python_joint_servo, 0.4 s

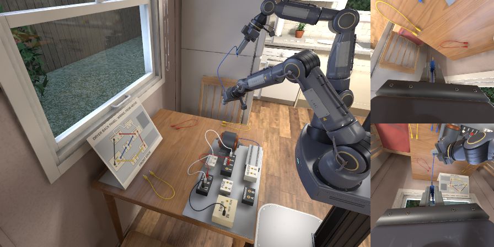R joints -33 15 -33 70 -4 70 -17, 547 -241 536, 44 13 -89, -28 96 0, 10. L joints -39 62 -5 76 -13 14 -3, 578 -213 249, 47 -48 -74, 73 68 2, 10. Torso joints 574. Base. Camera 415 902 837, 28 -78 -56, -94 -35 2
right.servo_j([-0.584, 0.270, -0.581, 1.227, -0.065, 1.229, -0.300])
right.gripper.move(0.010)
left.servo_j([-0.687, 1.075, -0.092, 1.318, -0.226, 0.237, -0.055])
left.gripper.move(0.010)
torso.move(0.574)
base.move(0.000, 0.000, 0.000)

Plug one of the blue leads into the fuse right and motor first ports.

right.servo_j([-0.566, 0.278, -0.531, 1.518, -0.029, 0.910, -0.353])
right.gripper.move(0.000)
left.servo_j([-0.720, 0.869, -0.191, 1.577, -0.208, 0.197, 0.010])
left.gripper.move(0.000)
